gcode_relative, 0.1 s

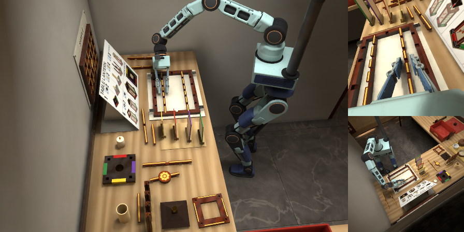R 561 254 31, -26 73 -64, 94 34 0, 30. Base. Camera 203 1422 1173, 16 -65 -74, -97 -24 0

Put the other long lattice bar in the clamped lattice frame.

G91 G1 X-0.2 Y0.0 Z8.2
